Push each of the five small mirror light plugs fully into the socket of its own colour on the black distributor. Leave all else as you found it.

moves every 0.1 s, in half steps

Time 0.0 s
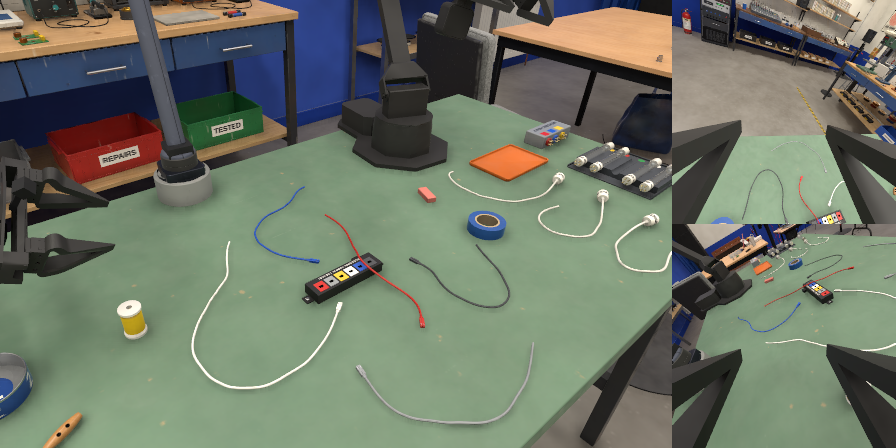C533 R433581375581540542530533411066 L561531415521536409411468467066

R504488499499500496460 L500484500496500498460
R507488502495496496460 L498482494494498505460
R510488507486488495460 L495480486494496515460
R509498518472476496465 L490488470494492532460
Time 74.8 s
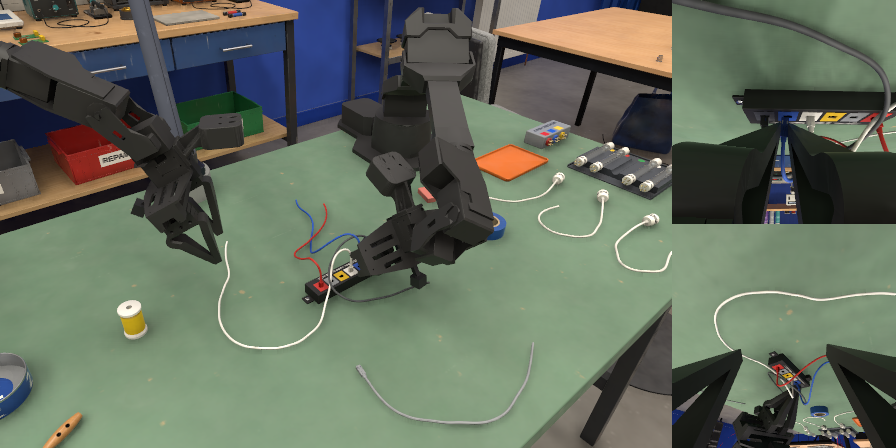C533 R463593382547588506486500599066 L511609396456567560422506437005

L508500487520496497500
L508502487
L508506487504498499500
hold
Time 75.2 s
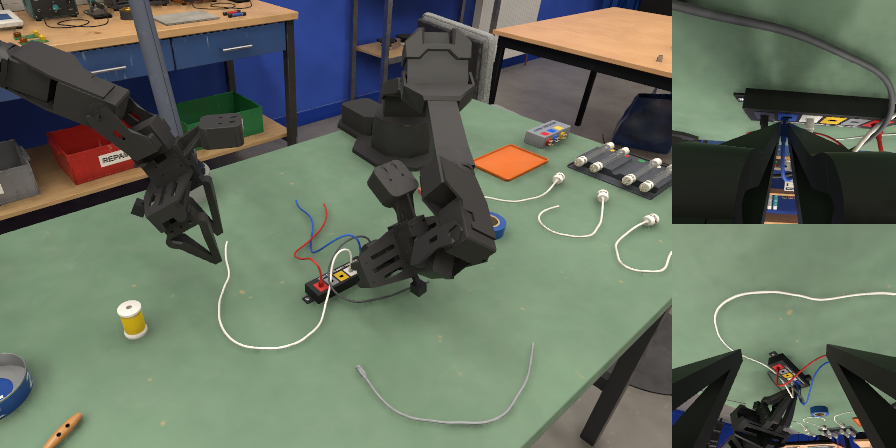C533 R463593382547588506486500599066 L511609395456561566423511438005

hold
L507508490496498498500
hold
hold
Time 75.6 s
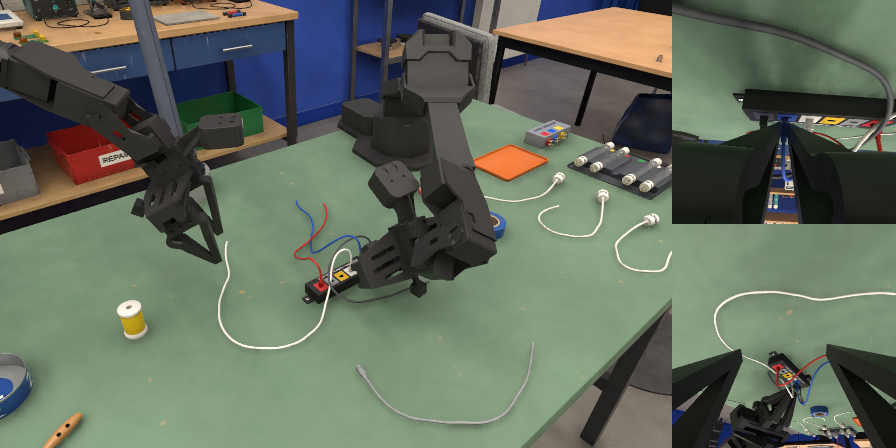C533 R463593382547588506486500599066 L511609395456561566422511438005

L500482493490500500500
L495462494486502501500
L495458494478504501500
L495458494474504499500
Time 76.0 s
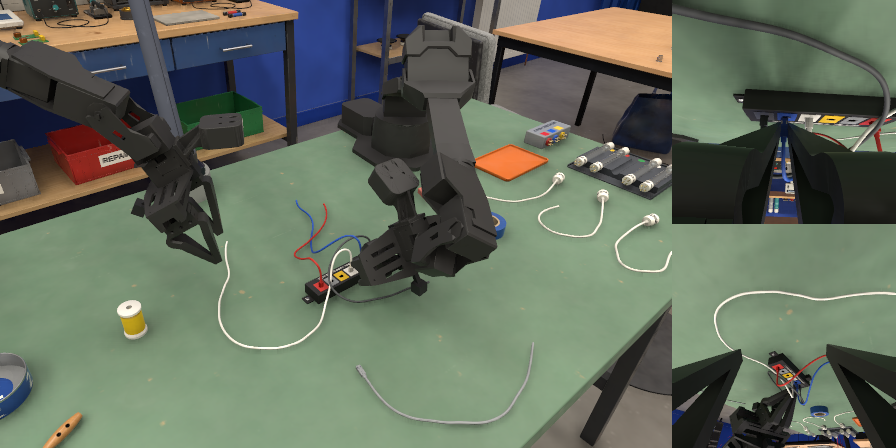C533 R463593382547588506486500599066 L511609395456563564422509438005

L494460492473504500500
L492464493474504499500
hold
hold
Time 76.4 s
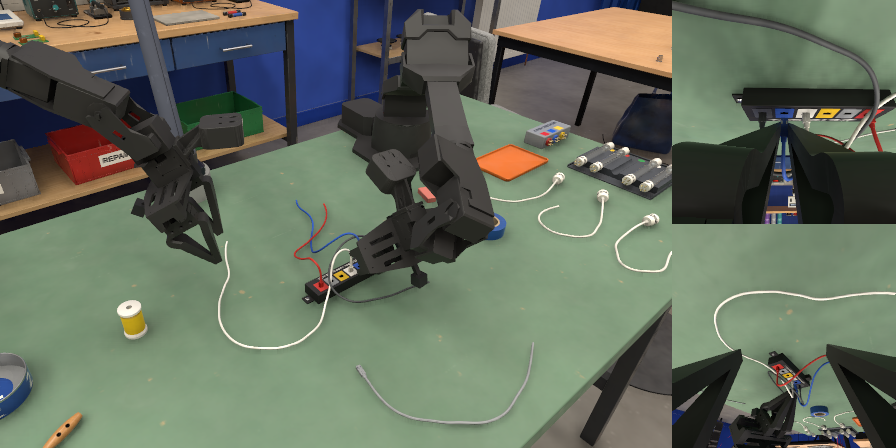C533 R463593382547588506486500599066 L511608395458569558422504438005

L496470495487500510500
L499476496488498517500
L501486494491496514500
L505496494494496509500
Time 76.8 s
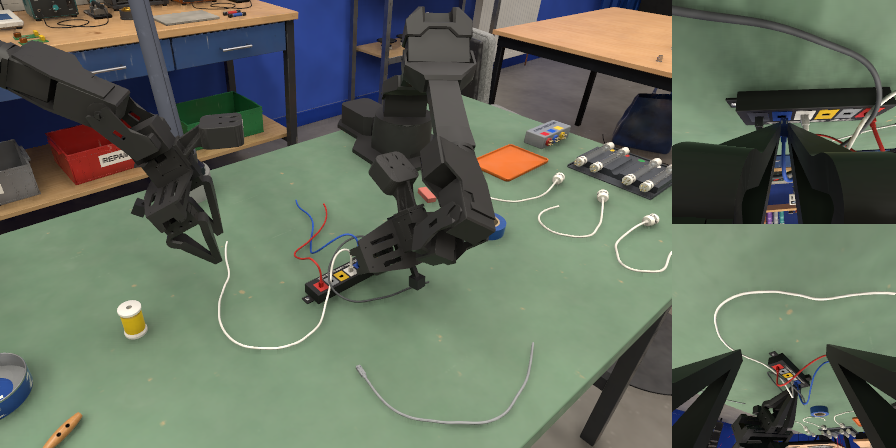C533 R463593382547588506486500599066 L510609395454568557422499438005

L505496494
L502496496
L502488496494500502500
L502476496491498502500
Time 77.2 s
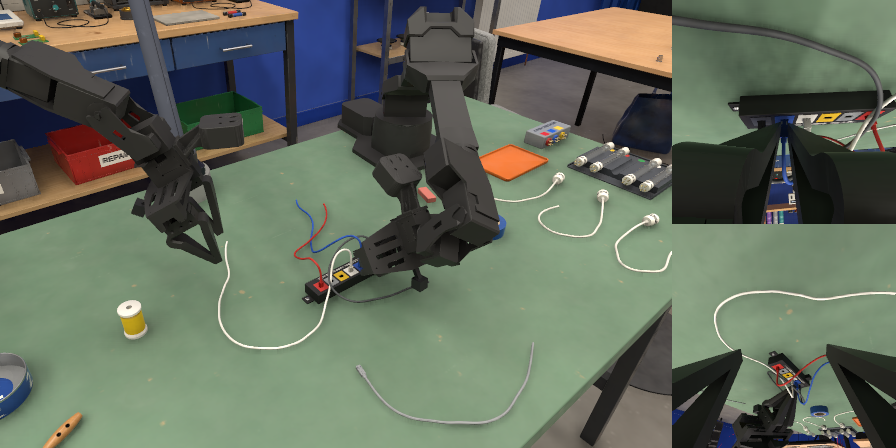C533 R463593382547588506486500599066 L511610395453568557422498438005

L503474498
L504474499493498500500
L503482498503498500500
L504490492512498499500
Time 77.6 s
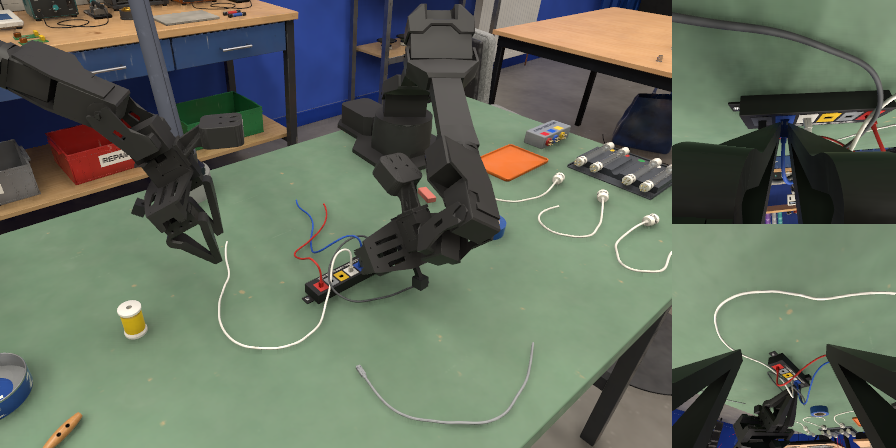C533 R463593382547588506486500599066 L511610395452568556423498437005

L504494489520496497500
L506500488522496499500
L506500488514498499500
L507502490504500499500
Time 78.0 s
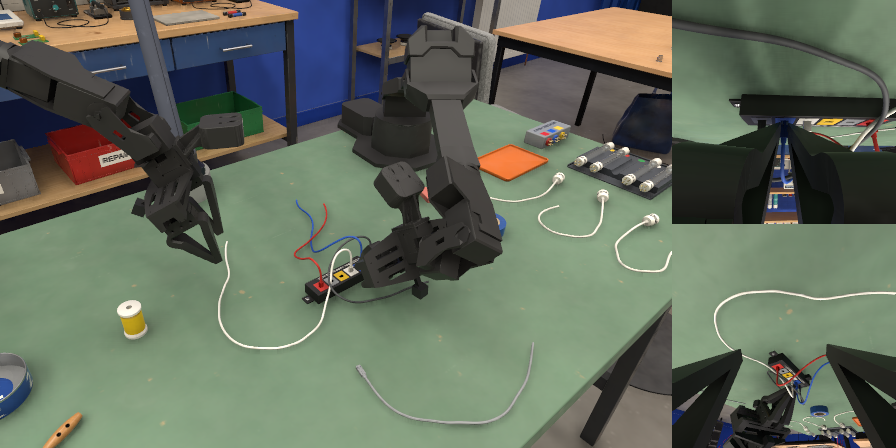C533 R463593382547588506486500599066 L511610395452560564423506436005

hold
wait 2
L502502493498500497500
L499502496498500494500
hold
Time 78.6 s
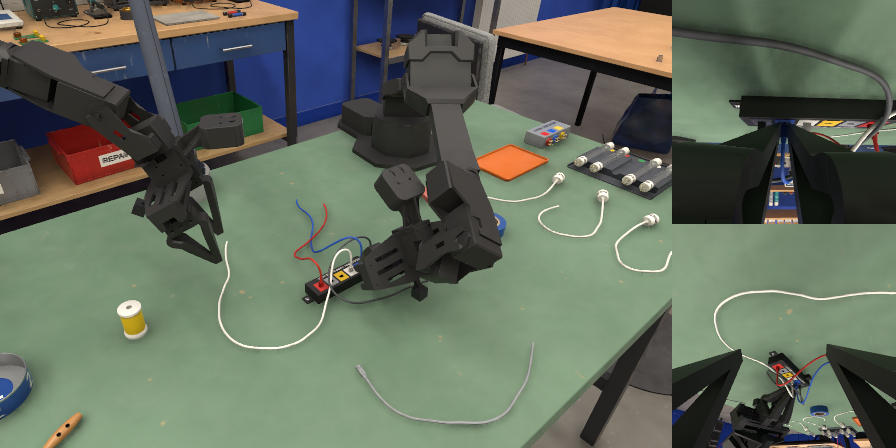C533 R463593382547588506486500599066 L511610395452560564423506437005

hold
L501504494
L501506494
L501504494
L498500494
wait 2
L498500494496500498510
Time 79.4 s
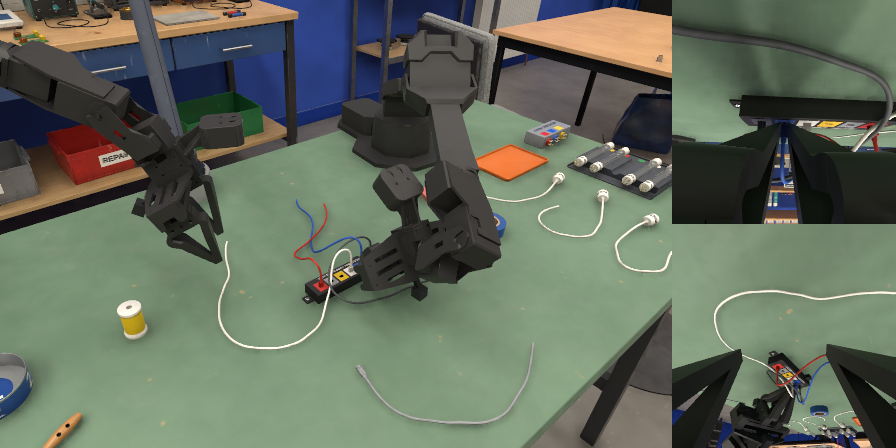C533 R463593382547588506486500599066 L511610395453560565423507437005

L498500494496500498508
hold
L503500498
L500492500489502488500
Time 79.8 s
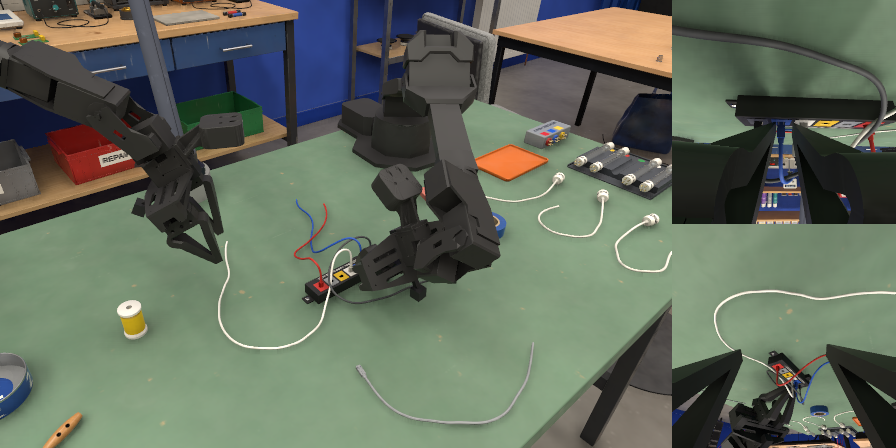C533 R463593382547588506486500599066 L510610394452560564423507436013

L494478502470502473500
L492470503451504457500
L495466504437510449500
L496464501443512457500
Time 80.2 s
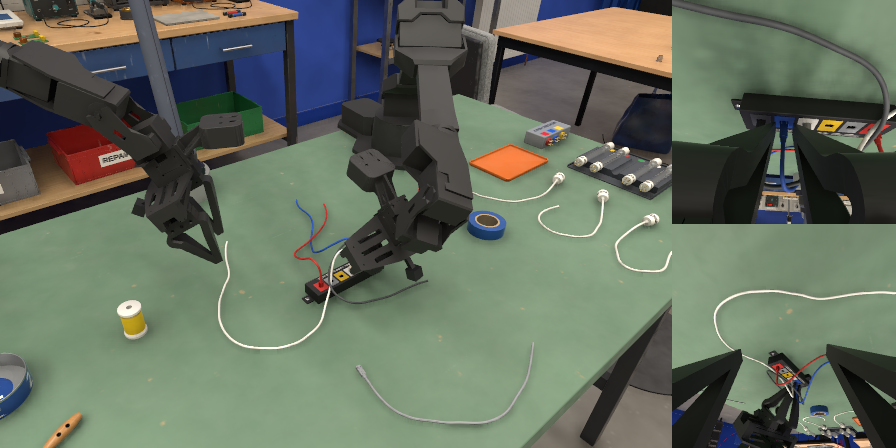C533 R463593382547588506486500599066 L510610395469582549424510436013

L496464498460510473500
hold
hold
hold
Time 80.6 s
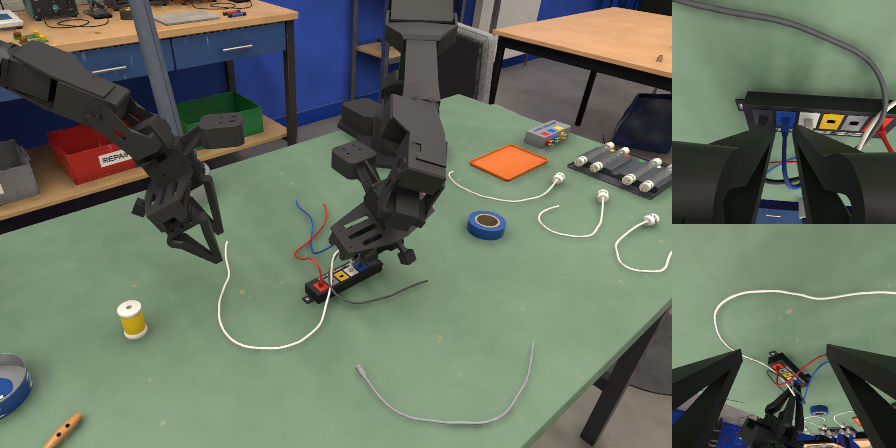C533 R463593382547588506486500599066 L510610395478588541422510438013

hold
L497468492490498503500
L498468491489496506500
L498468491488494507500
L500466493489494508500
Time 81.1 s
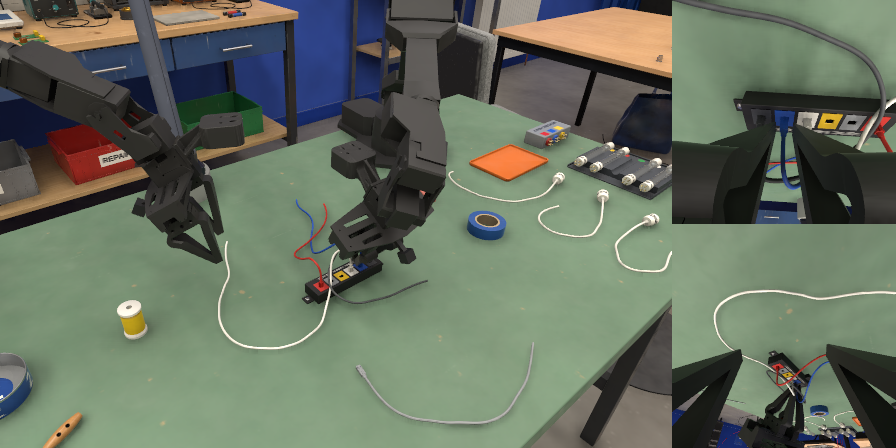C533 R463593382547588506486500599066 L510610395477589540423509437013

hold
hold
hold
hold
L501468492491500502487
